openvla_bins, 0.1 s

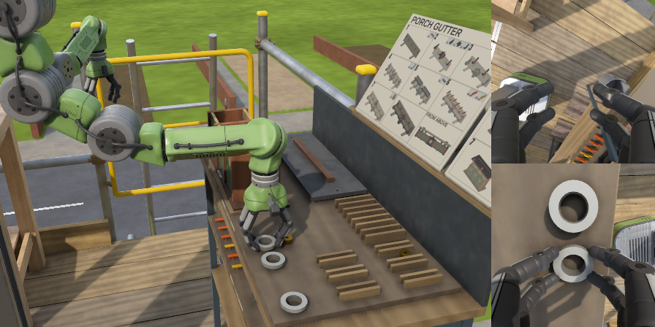R 46 175 1143, 2 90 43, -97 12 -21, 35, tips 19 -24 147, 18 27 147, -18 25 147, -18 -26 147. L -512 -229 1797, 2 90 43, 75 -30 59, 46, tips 18 31 146, 18 -31 147, -18 -31 147, -18 31 147. Base. Camera 685, -2 -90 -43

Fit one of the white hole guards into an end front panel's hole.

128 128 128 128 128 128 32 128 132 127 128 122 126 128 123 126 128 134 126 128 128 128 128 128 128 94 128 128 128 128 128 128 128 128 128 128 128 128 128 128 128
